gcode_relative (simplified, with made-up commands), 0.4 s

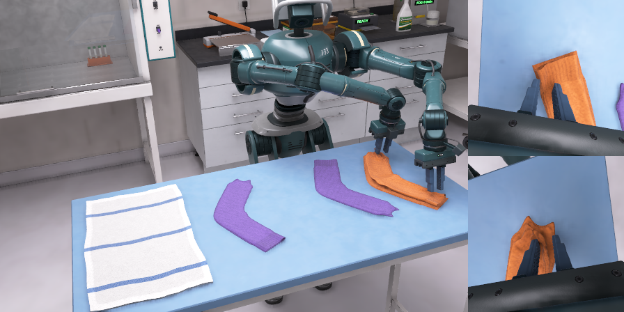R 345 183 870, -20 1 -98, 5 100 0, 22. L 634 181 874, 21 0 -98, -4 -100 -1, 22. Base. Camera 1651 -746 1648, -86 25 -45, 30 95 -5

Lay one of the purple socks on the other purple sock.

T1 G91 G1 X-0.4 Y13.0 Z40.1 A0.2 B-0.1 C0.0 S36.2
T2 G91 G1 X-0.4 Y12.8 Z40.1 A0.0 B0.0 C0.0 S36.8
